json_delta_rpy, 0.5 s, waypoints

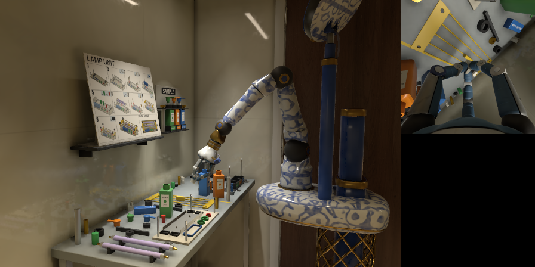R 471 194 118, 43 20 -88, 86 23 46, 6, tips 0 -9 145, 10 6 145, -10 6 145. Base. Camera -37 1479 430, 35 -93 -8, -93 -36 0

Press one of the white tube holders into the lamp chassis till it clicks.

{"arm": {"position": {"x": -60.5, "y": 112.4, "z": -38.3}, "rotation": {"roll": -5.8, "pitch": 13.1, "yaw": -13.0}, "grip": 0.06, "thumb": {"thumb_x": 0.0, "thumb_y": 17.1, "thumb_z": -10.6}, "index": {"index_x": -24.0, "index_y": -12.0, "index_z": -16.0}, "middle": {"middle_x": 24.3, "middle_y": -12.8, "middle_z": -17.5}}, "base": {"forward": 0.2, "left": 0.0, "turn_left": 0.0}}
